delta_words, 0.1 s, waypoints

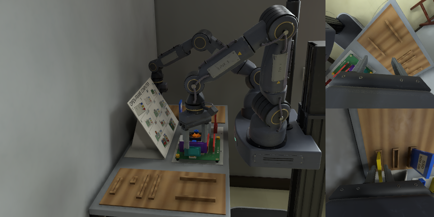R -56 590 1684, 0 100 0, 98 0 -19, 23. L 93 504 993, 0 100 0, -85 0 -53, 70. Base. Camera 679, -2 35 94, 100 5 0

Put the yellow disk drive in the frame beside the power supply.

R down 1 tipaway 0 close 23 L near 1 B500500500
